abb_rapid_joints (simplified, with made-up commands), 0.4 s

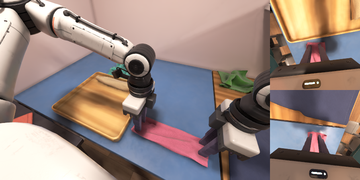R joints 105 30 -101 113 102 -78 -14, 380 -69 17, -1 7 -100, -100 -9 0, 26. L joints 121 42 -118 126 106 -70 -9, 348 150 16, 0 -4 -100, 100 8 -1, 30. Torso joints 201. Base. Head 32 42. Camera 141 44 397, 63 39 -67, 53 -85 0
T_ROB_R: MoveAbsJ [105.2,29.7,-101.2,113.5,101.9,-77.8,-13.7], v10, fine, tool0;
T_ROB_R: g_MoveTo 25.5;
T_ROB_L: MoveAbsJ [121.0,41.6,-118.1,126.2,105.9,-70.0,-8.9], v10, fine, tool0;
T_ROB_L: g_MoveTo 29.6;
Set_torso [200.8];
Set_base [0.0,0.0,0.0];
Set_head [32.0,42.0];

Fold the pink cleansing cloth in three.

T_ROB_R: MoveAbsJ [105.5,30.8,-100.2,114.0,102.6,-77.7,-14.2], v20, fine, tool0;
T_ROB_R: g_MoveTo 25.7;
T_ROB_L: MoveAbsJ [121.7,41.9,-117.4,126.3,106.9,-70.8,-9.1], v20, fine, tool0;
Set_head [32.1,42.0];
